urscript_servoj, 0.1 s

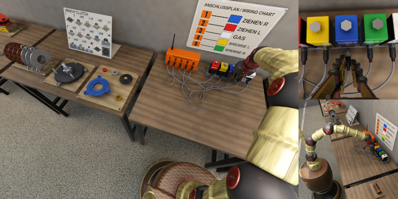R joints 7 18 35 66 5 43 -14, 774 -79 73, 32 2 -95, 5 -100 -1, 13. Torso joints 79. Base. Camera 42 216 735, 48 20 -85, 38 -93 0
servoj([0.1307, 0.3160, 0.6139, 1.1454, 0.0958, 0.7426, -0.2418])
rq_move(231)
set_torso([0.079])
set_base([0.000, 0.000, 0.0000])

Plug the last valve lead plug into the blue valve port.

servoj([0.1291, 0.3312, 0.6067, 1.1300, 0.0953, 0.7461, -0.2407])
rq_move(255)
